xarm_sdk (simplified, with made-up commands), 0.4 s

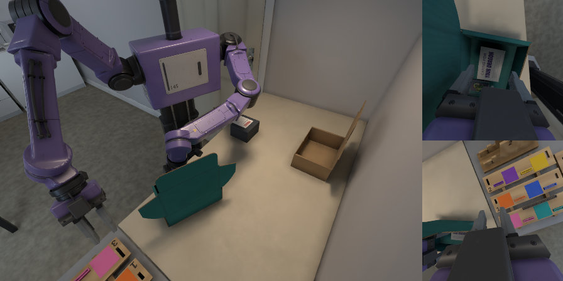R 558 -424 248, 49 13 -86, 19 -98 -4, 32. L 423 -209 105, 0 -21 -98, -100 1 0, 79. Base. Camera 877 -267 725, -67 32 -68, 48 88 -6
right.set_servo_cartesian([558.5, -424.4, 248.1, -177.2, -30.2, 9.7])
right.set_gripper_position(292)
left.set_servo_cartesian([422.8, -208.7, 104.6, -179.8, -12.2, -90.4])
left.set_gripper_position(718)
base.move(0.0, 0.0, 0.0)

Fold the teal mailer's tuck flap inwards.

right.set_servo_cartesian([545.9, -390.6, 252.1, -173.3, -34.4, 28.2])
right.set_gripper_position(296)
left.set_servo_cartesian([436.9, -191.5, 224.5, -171.0, -13.8, -90.4])
left.set_gripper_position(274)
